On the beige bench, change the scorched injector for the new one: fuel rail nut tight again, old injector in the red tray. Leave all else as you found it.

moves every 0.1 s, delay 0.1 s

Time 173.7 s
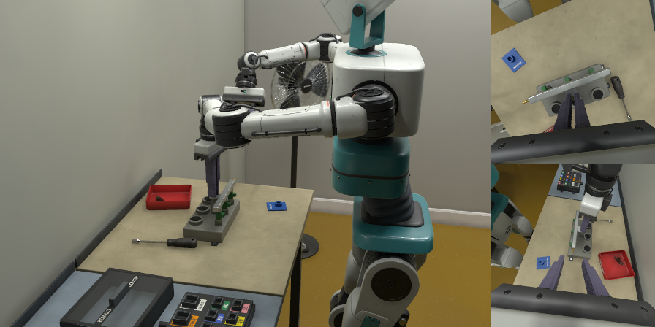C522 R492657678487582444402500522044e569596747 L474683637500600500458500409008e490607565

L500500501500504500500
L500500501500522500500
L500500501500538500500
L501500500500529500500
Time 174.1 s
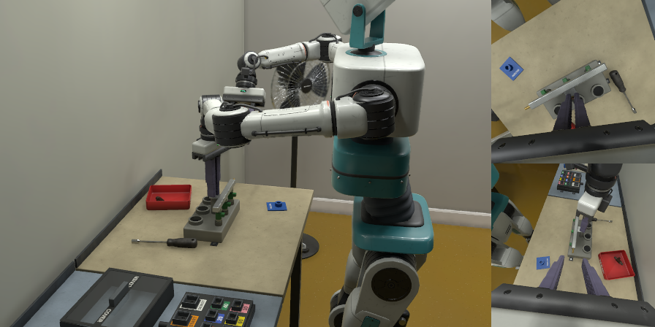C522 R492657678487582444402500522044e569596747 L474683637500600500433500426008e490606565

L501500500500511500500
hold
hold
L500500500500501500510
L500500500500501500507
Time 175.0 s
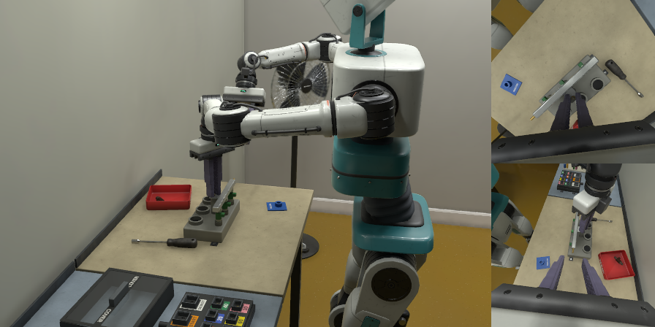C522 R492657678487582444402500522044e569596747 L474683637500600500426500433014e490606565

L500500500500448500500
L500500500500443500500
L500500500500442500500
L500500500500441500500
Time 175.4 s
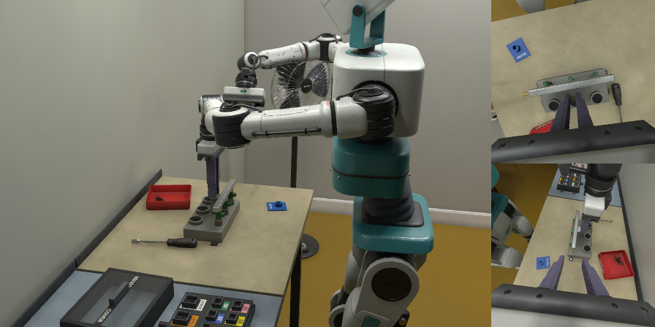C522 R492657678487582444402500522044e569596747 L474683637500600500495500400014e491607565

L500500500500441500500
L500500500500442500500e501507500
L500500500500442500500
L500501500500442500500
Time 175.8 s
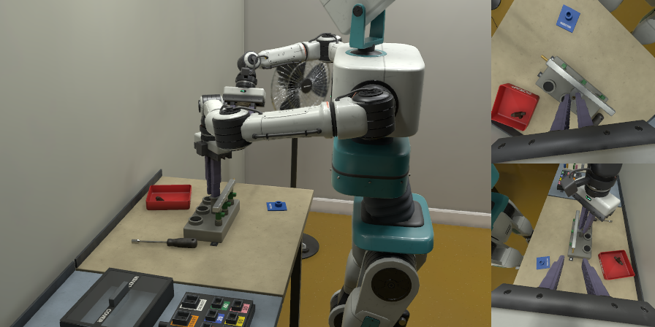C522 R492657678487582444402500522044e569597747 L474683637500600500566500425014e491609565

L500500500500442500500
L500500500500442500500
L500500500500442500500
L500500500500442500500
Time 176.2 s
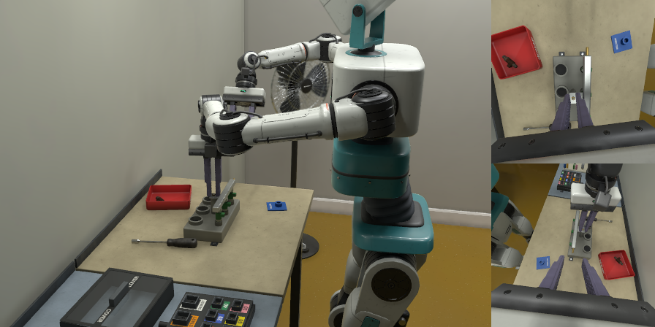C522 R492657678487582444402500522044e569597747 L474683638500600500599500513014e491611565

L500500499500442501500
L500500499500442501500
L500500500500442500500
L500500501500442500500
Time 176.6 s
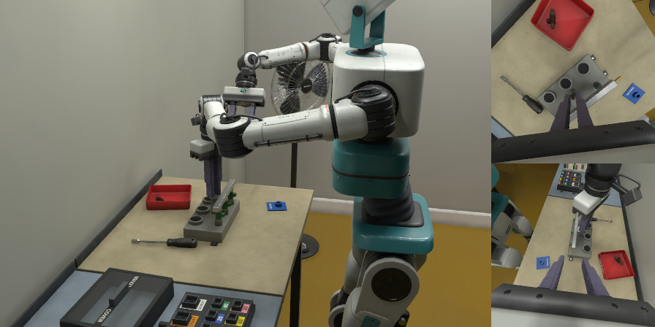C522 R492657678487582444402500522044e569597747 L474683637500600500563500578014e491613564

L500500501500442500500
L500500500500442500500
L500501499500442500500
L500500500500442500500e503510501
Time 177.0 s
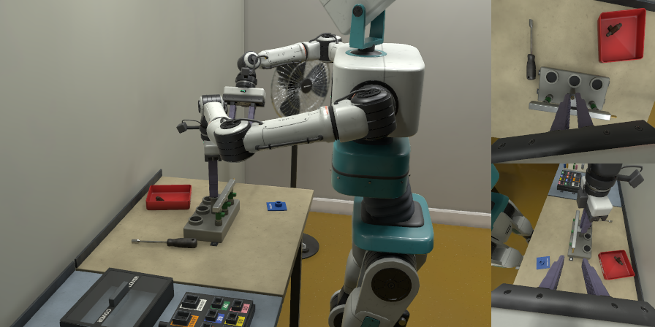C522 R492657678487582444402500522044e569597747 L474683637500600500470500595014e492616564

L500500500500442500500
L500500500500442500500
L500500500500455500486
L501500500500478500500
